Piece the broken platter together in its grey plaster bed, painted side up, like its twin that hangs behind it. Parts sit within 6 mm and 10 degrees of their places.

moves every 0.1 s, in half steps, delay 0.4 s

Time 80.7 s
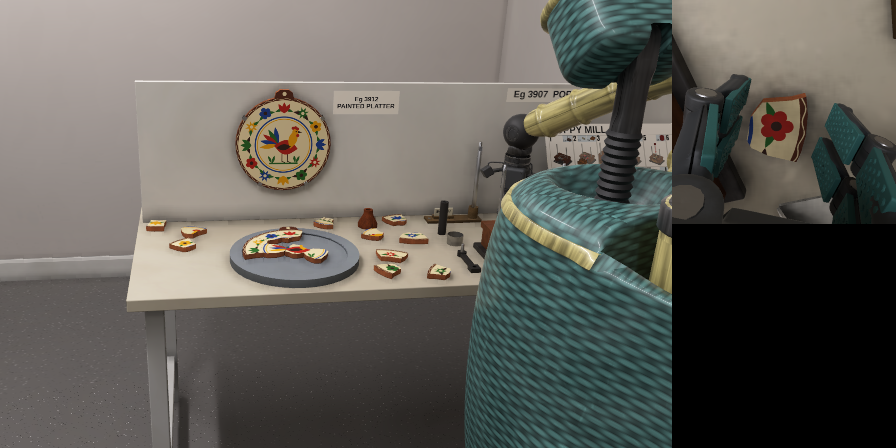C521 R615666696500600500539500592061e684550617

R496516499
R496520501
R498516499
R498508499
R499502498500500500483
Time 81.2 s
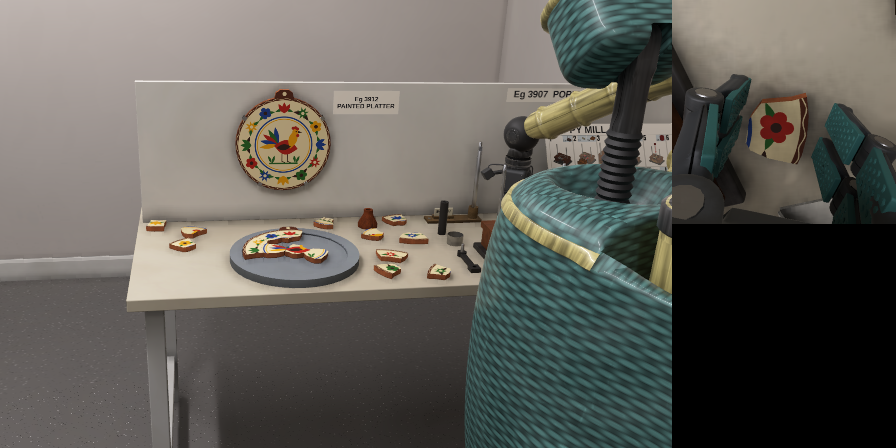C521 R615668696500600500540500592061e684550617

hold
R500498500
R500498500
R500496500
R499482498500500500492
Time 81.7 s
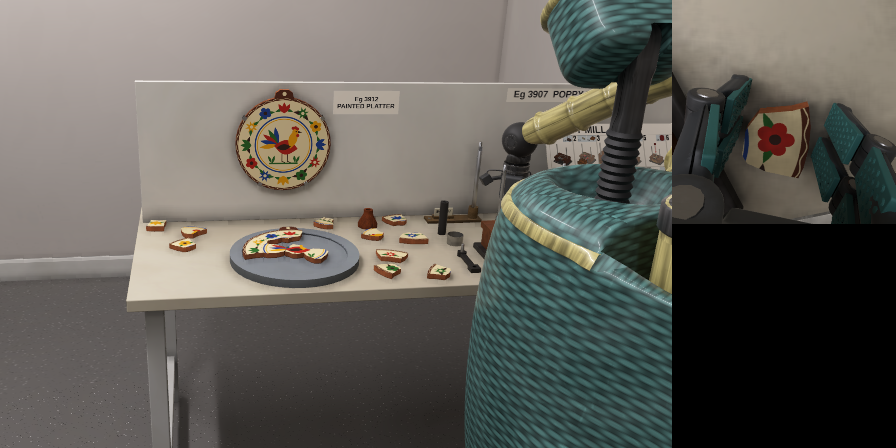C521 R614671696500600500540501592053e682551619

R499462498
R499436498e512478480
R495418496e513474477
R481410493501492498500e504468476
R464414486501484498500e493468479
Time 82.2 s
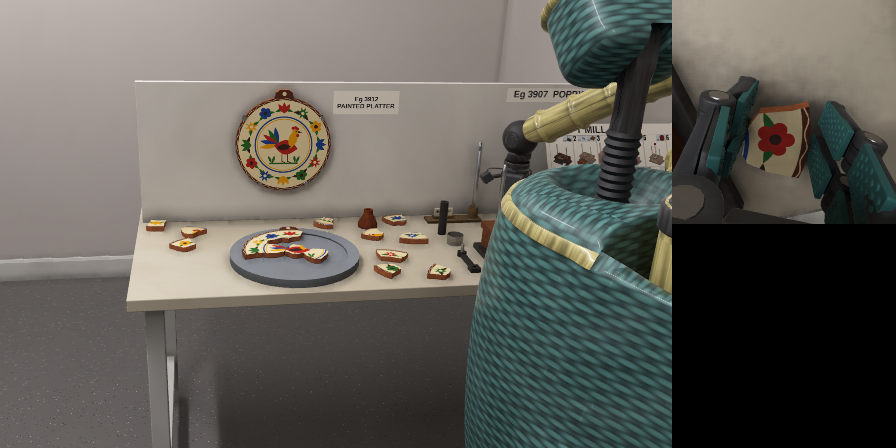C521 R614669696499600500540501592050e683551618

R437432472500472500500e480472490
R411454461500460500500e466478501
R395478452500452500500e455486512
R387494450500448500500e449494519
R385498450499448502500e444496522
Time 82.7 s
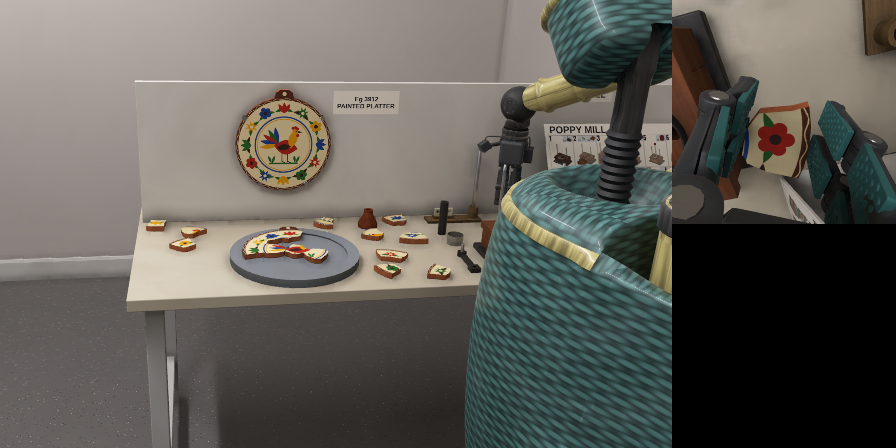C521 R609647694500600500532500595050e684543612

R385500450499448502500e440498521
R385500450499448502500e436500522
R385500450499446502500e432500521
R385498450499446502500e428500520
R385498450499448502500e426504519
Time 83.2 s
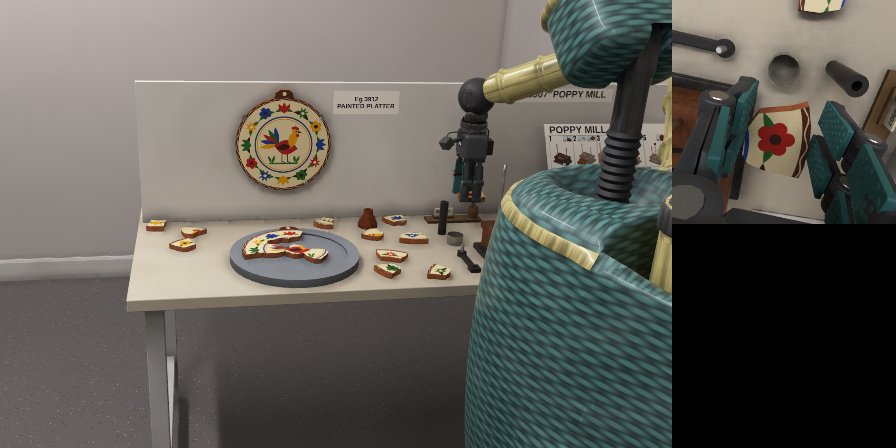C521 R579643681500600500485500599050e671539615

R385500450499448502500e424506518
R385500450499448502500e420508517
R385500450499448502500e419510515
R385498450501448502500e416514512
R387498452502448501500e414516509
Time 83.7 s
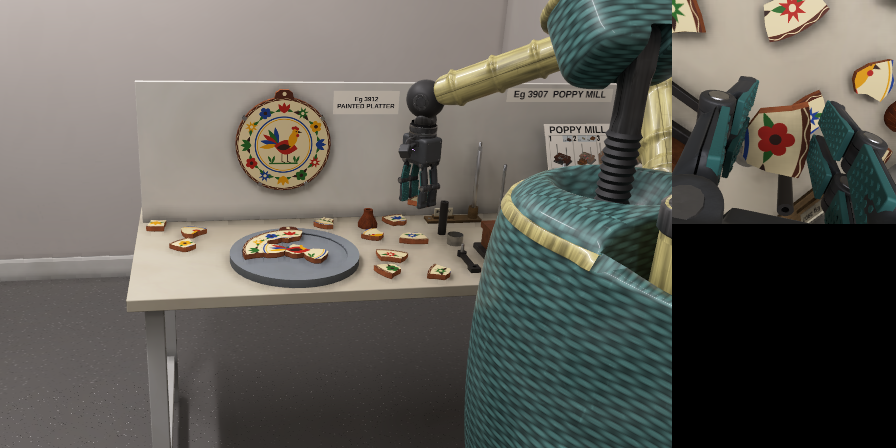C521 R548643667500600500439500579050e651538620

R387500450500448500500
R385500450499448502500
R385500450499448502500
R387498450499448502500e411528500
R387500452499448502500e411534500
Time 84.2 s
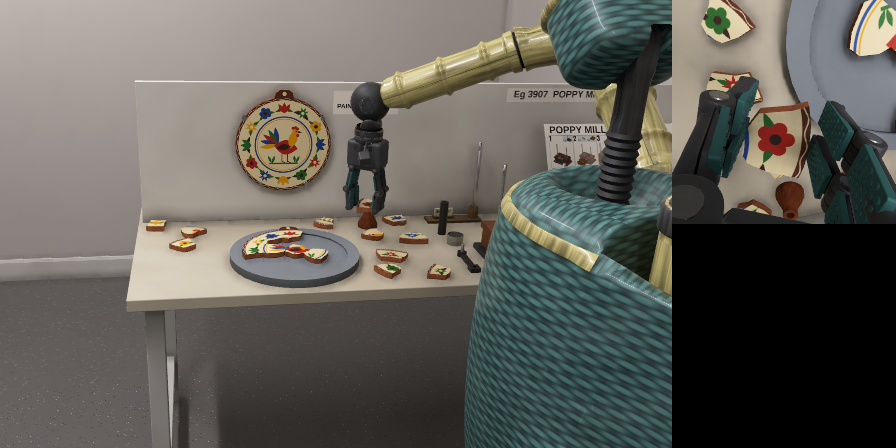C521 R516643652501600500408501539050e627541624

R389504453501448502500e407532493
R391508451501450502500e408532489
R404526457499456502500e413540491
R422550468500466500500e425548494
R450570480502478501500
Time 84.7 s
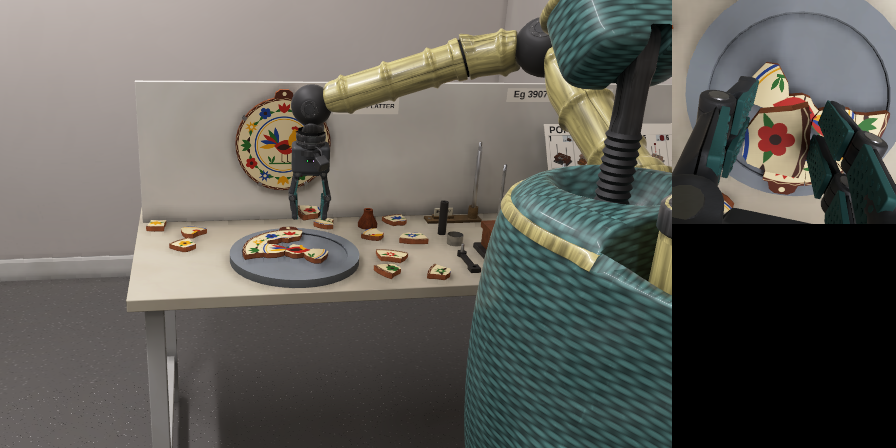C521 R485643639501600499401501489050e601548623

R474576489501488502500
R491562495
R499544502
R501524502500500500500
hold
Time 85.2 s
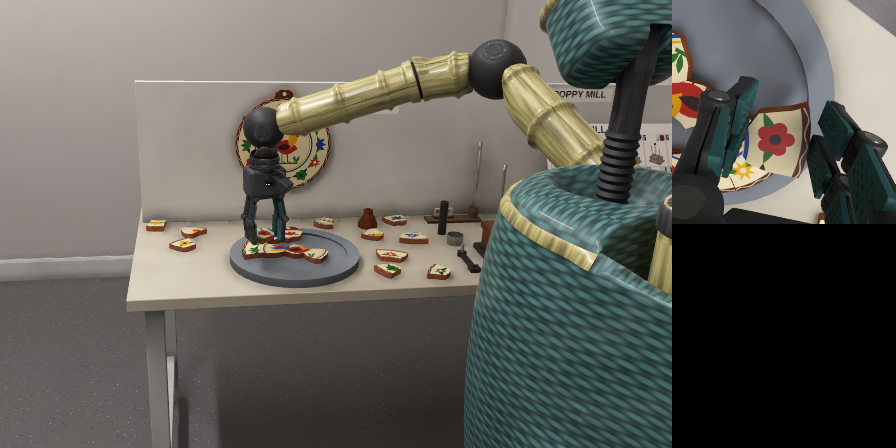C521 R464655629501600500410501457050e579559621

hold
hold
hold
hold
hold
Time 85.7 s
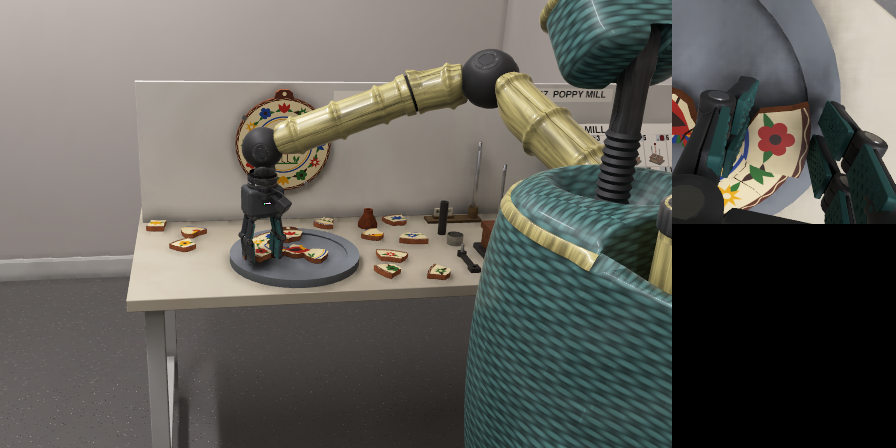C521 R463664629500600500410500456050e576564622

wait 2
R502502499
R503506497
R502512499500498500500
R500518500
R500516500
R500510500
R501504498
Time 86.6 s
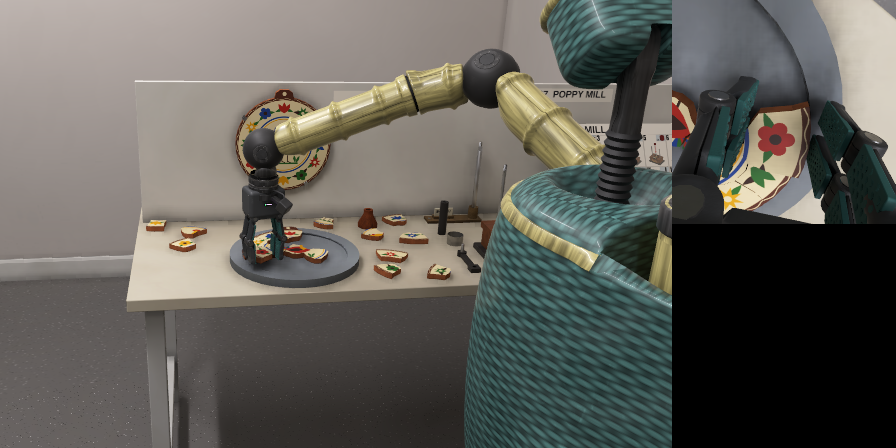C521 R464665629500600500410500456050e576564622

hold
hold
hold
R498500501
R498500501500502500500e501508504
